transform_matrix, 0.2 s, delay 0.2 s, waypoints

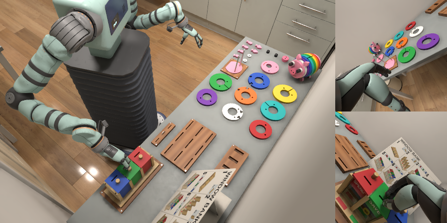R 248 -505 137, 16 -4 -99, 95 -27 17, 10, tips 12 29 105, 18 51 105, 4 50 106. L 341 216 139, 0 0 -100, -100 0 0, 81, tips 13 10 103, 18 -89 104, 3 -90 105. Base. Camera 535 -814 1023, -18 54 -82, 96 28 -3
right matrix: 0.274 0.948 0.163 0.248 0.962 -0.272 -0.040 -0.505 0.006 0.168 -0.986 0.137; gripper: 0.010; thumb: 0.012 0.029 0.105; index: 0.018 0.051 0.105; middle: 0.004 0.050 0.106
left matrix: 0.000 -1.000 -0.001 0.341 -1.000 0.000 0.001 0.216 -0.001 0.001 -1.000 0.139; gripper: 0.081; thumb: 0.013 0.010 0.103; index: 0.018 -0.089 0.104; middle: 0.003 -0.090 0.105
base: 0.000 0.000 0.000

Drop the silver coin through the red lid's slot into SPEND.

right matrix: 0.274 0.948 0.163 0.246 0.962 -0.272 -0.040 -0.496 0.006 0.168 -0.986 0.167; gripper: 0.011; thumb: 0.012 0.028 0.105; middle: 0.004 0.052 0.106
left matrix: 0.000 -1.000 -0.001 0.341 -1.000 0.000 0.000 0.216 0.000 0.001 -1.000 0.139
base: 0.000 0.000 0.001
